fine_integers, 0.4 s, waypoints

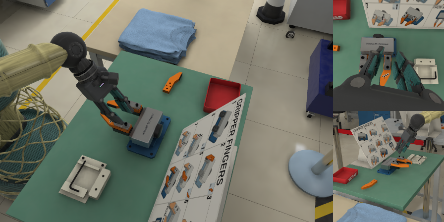R 771 -25 145, 50 0 -86, -20 -97 -12, 34. Camera 1060 -401 787, -21 55 -81, 92 38 2
77068,-2516,14481,-29559,3436,-7995,3433

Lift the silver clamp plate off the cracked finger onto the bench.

77352,-2147,14036,-29362,-366,-11020,3435
